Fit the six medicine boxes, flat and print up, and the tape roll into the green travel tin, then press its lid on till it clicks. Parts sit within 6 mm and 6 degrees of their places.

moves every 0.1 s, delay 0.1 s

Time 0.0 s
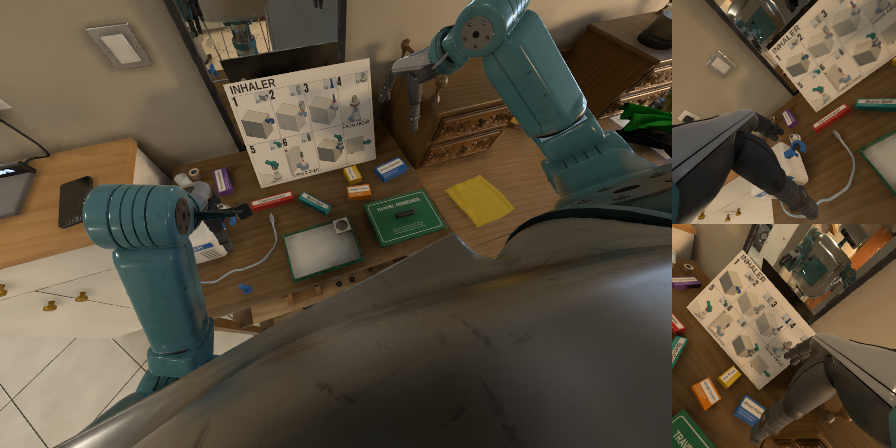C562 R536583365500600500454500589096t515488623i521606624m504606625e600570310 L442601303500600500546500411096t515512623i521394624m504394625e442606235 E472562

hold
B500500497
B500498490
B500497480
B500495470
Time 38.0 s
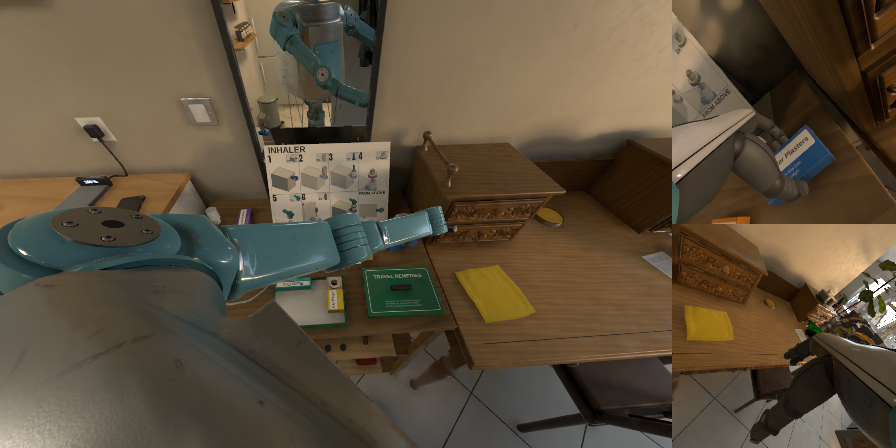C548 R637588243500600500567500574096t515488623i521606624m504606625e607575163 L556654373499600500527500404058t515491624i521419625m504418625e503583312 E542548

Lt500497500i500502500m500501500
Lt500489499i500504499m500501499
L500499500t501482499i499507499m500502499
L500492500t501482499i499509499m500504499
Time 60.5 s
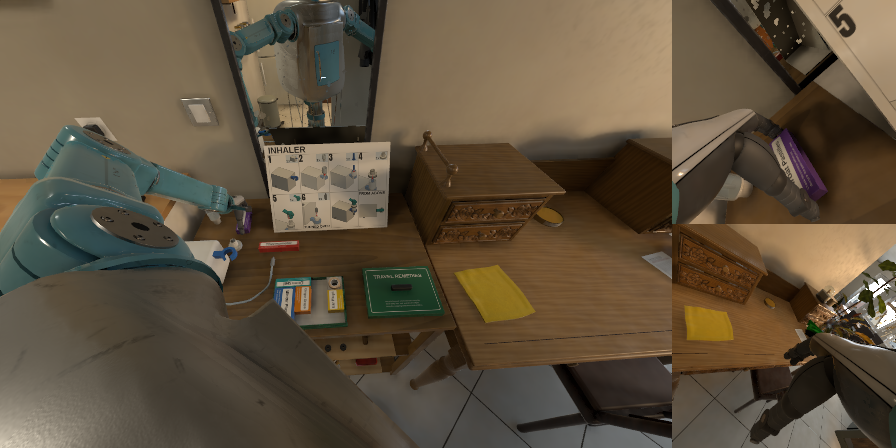C548 R637588243500600500567500574096t515488623i521606624m504606625e607575163 L413654395500600500516500401096t516515622i521395625m504388626e405551326 E542548

Lt500496501i500503501m500503500
Lm500503500
Lm500503500
hold
hold
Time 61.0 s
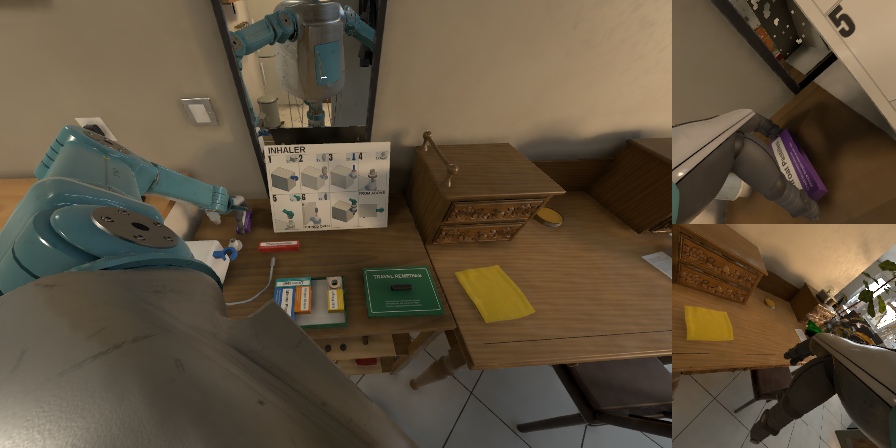C548 R637588243500600500567500574096t515488623i521606624m504606625e607575163 L413654395500600500516500401096t516514622i521395625m504394626e405551326 E542548

L500493500
L500483500
L502470499
L506462495
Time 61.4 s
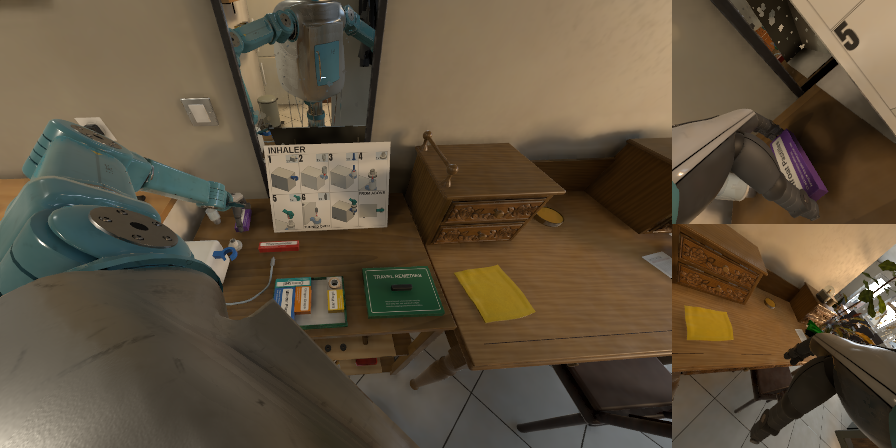C548 R637588243500600500567500574096t515488623i521606624m504606625e607575162 L413649395500600500516500401096t516513622i522395625m504395626e404549325 E542548

L521468481500501500500
L537481467
L546492459500502500500e492491491
L548498457
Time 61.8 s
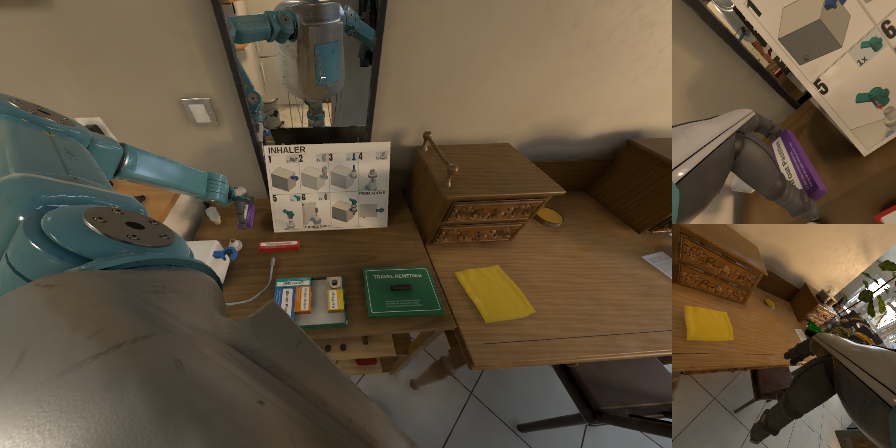C548 R637588243500600500567500574096t515488623i521606624m504606625e607575163 L424638386500600500515500401096t516513622i522395625m504395626e399539320 E542548

L548501456500502500500
L548503455499502500500
L548503455499502499500
L547502454499502499500
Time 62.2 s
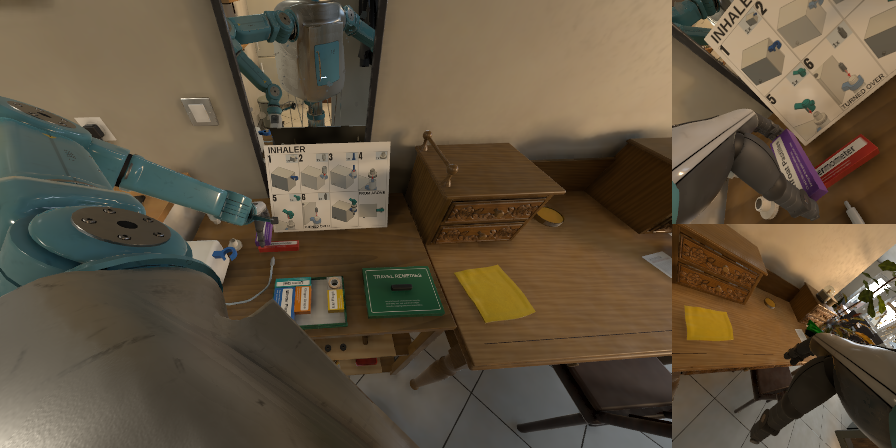C548 R637587243500600500567500574096t515488623i521606624m504606625e607575163 L444638367499600500512501401096t516513622i522395625m504395626e399539320 E542548

L546502453500502500500
L546502453500502500500
L546502453499502500500
L545502453499502500500e531536518
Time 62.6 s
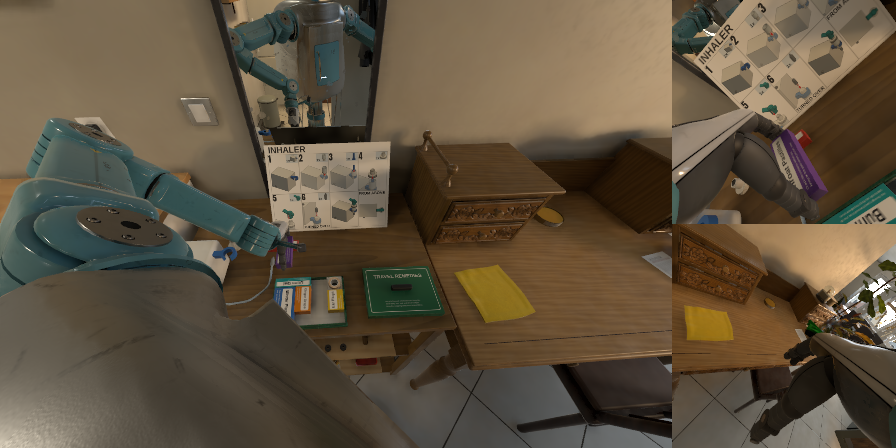C548 R637587243500600500567500574096t515488623i521606624m504606625e607575163 L463639347500600501509501400096t516513622i522395625m504395626e404548326 E542548

L544502452
L543502454500501500500
L537504459
L529506468499501500500
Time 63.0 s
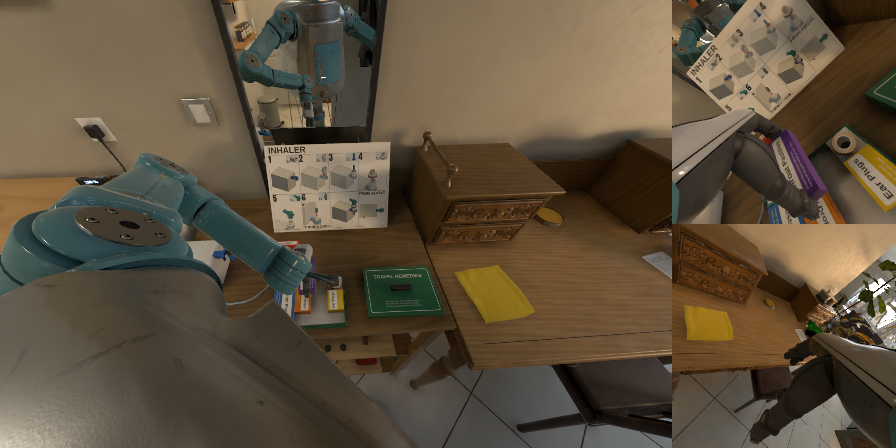C548 R637588243500600500567500574096t515488623i521606624m504606625e607575163 L482640328500600501507501400096t516513622i522395625m504395626e420566332 E542548

L516511481e523521500
L506514493e511510500
L501511499
L499506500
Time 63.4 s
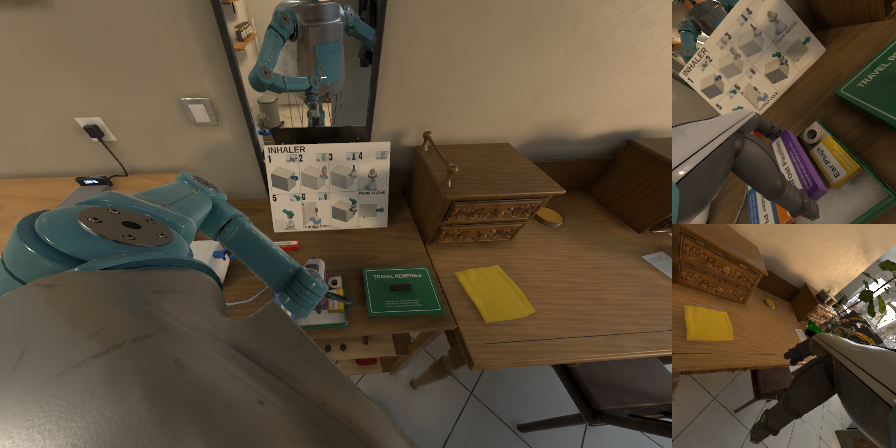C548 R637587243500600500567500574096t515488623i521606624m504606625e607575163 L488645321500600500507500400096t516513622i522395625m504395626e430576332 E542548

hold
L500501501
hold
hold
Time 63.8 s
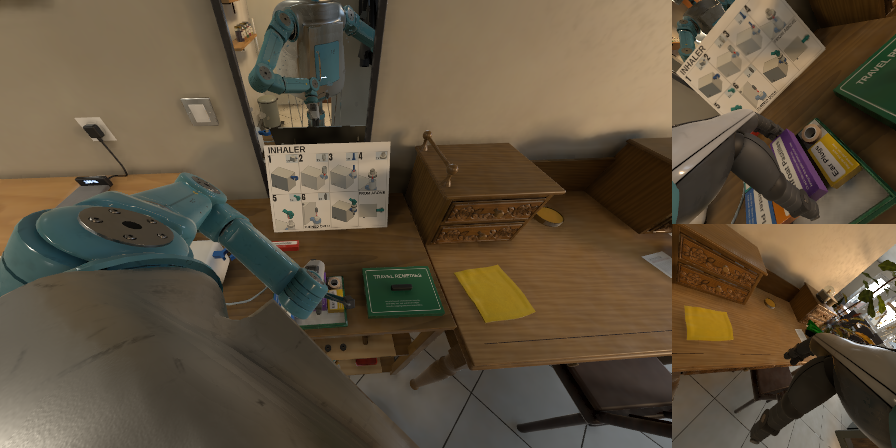C548 R637587243500600500567500574096t515488623i521606624m504606625e607575163 L487646321500600500507500400096t516513622i522395625m504395626e430577332 E542548

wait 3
L500503500
L500506501501500500500
L500507501
L500508501
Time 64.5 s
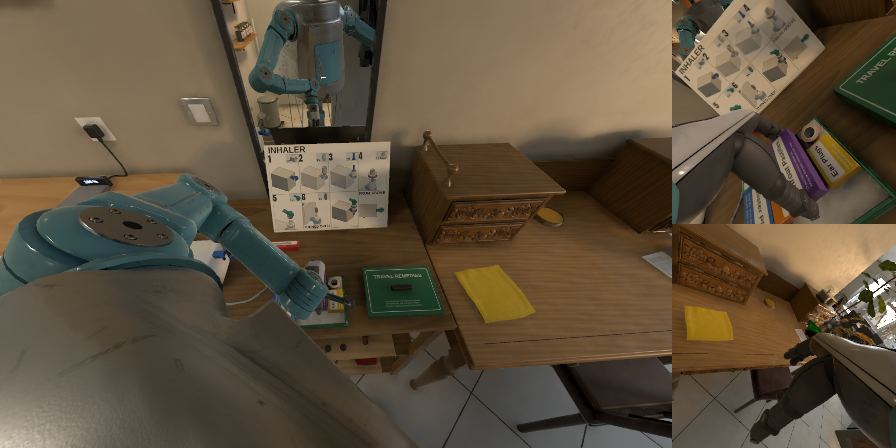C548 R637587243500600500567500574096t515488623i521606624m504606625e607575163 L488647321500600500507500400096t516513622i522395625m504395626e430577332 E542548

L500507500
L500506500
L500506500
L500506500
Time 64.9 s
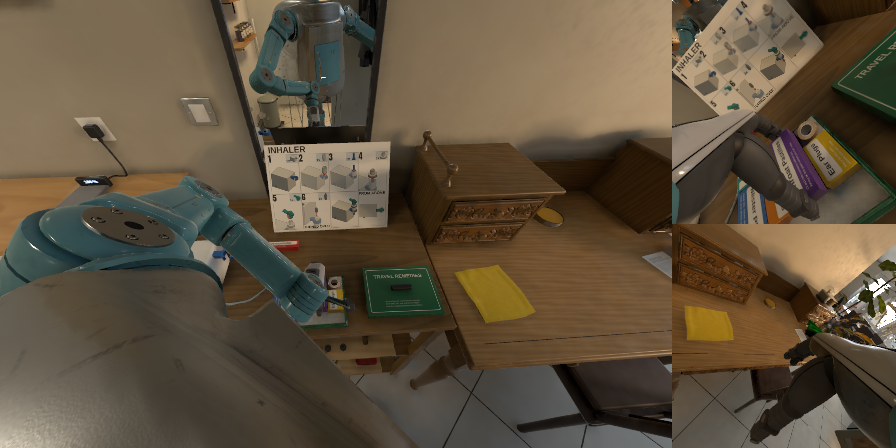C548 R637587243500600500567500574096t515488623i521606624m504606625e607575163 L487650322500600501507501400096t516513622i522395625m504395626e431578331 E542548

L500505502
L500504503
L500502503
hold
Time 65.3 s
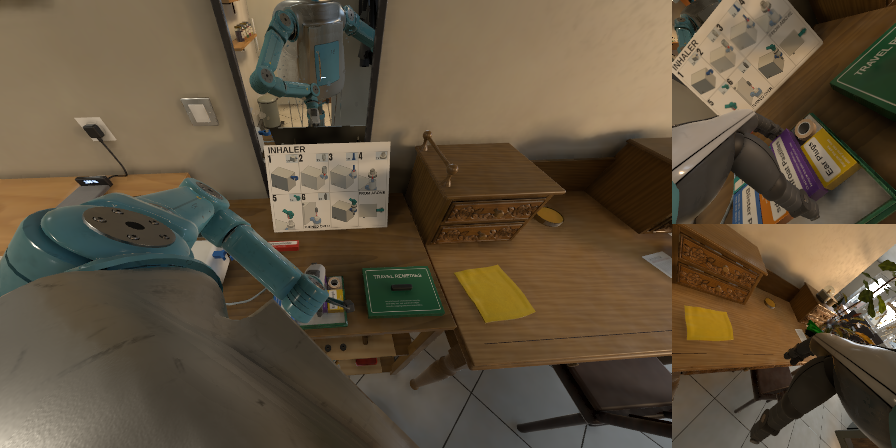C548 R637587243500600500567500574096t515488623i521606624m504606625e607575163 L488652322500600501507501400096t516513622i522395625m504395626e431579331 E542548

hold
Lt499504499i501495498m500491498
Lt498507498i501496499
Lt498507497m500492498
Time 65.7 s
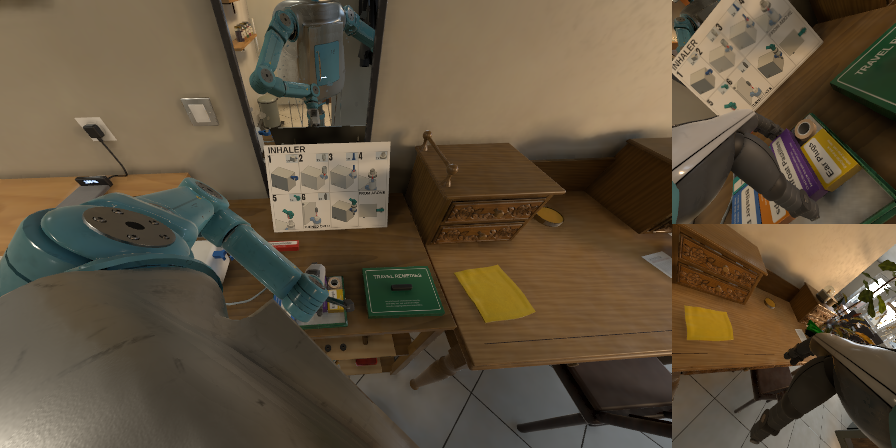C548 R637587243500600500567500574096t515488623i521606624m504606625e607575163 L488652323500600501507501400096t516515622i522395624m504393626e431579331 E542548

Lt498509496i500496499m500495499
Lt499504498i500494497
Lt499500500
Lt500497501
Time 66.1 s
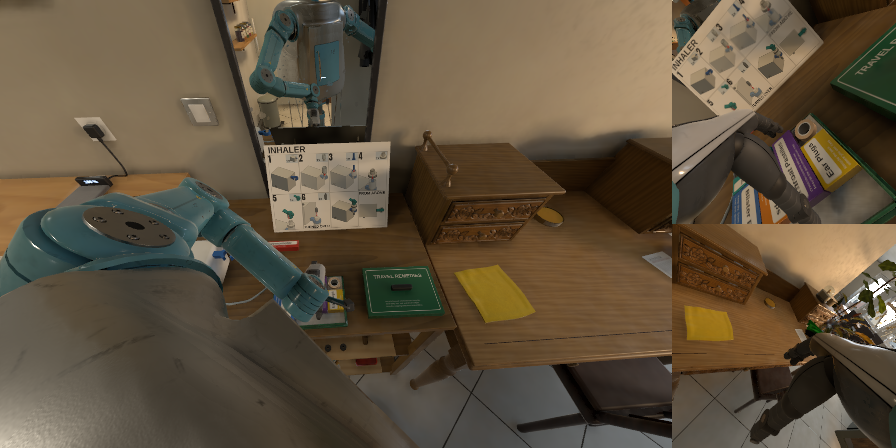C548 R637587243500600500567500574096t515488623i521606624m504606625e607575163 L488652323500600501507501400096t514524618i522390623m504384624e431579331 E542548

hold
Lt500498501
Lt500497501
hold
Lt500499500
Lt500499501
R500497500 L500498500t500498501e495501495
R500490500e500486497 L500491500t500499501e486503484
